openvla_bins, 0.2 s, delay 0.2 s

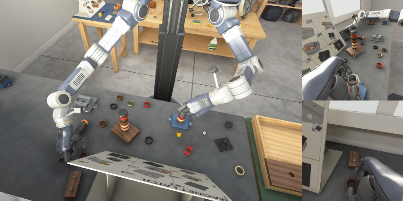R -279 220 681, 45 69 57, -29 72 -64, 26, tips 17 19 106, 17 75 107, 6 43 74, -10 40 66, -22 39 60. L 147 29 749, -32 22 92, 84 -39 38, 18, tips 17 -22 106, 17 -68 108, 6 -43 67, -10 -42 59, -22 -40 54. Base. Camera 703, 5 -65 -76

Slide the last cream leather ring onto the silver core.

128 128 128 128 128 128 69 128 128 128 128 128 128 128 128 128 128 128 128 128 128 128 127 139 142 128 128 128 44 128 128 128 128 128 128 128 128 128 128 128 129 127 129 129 128 128 128
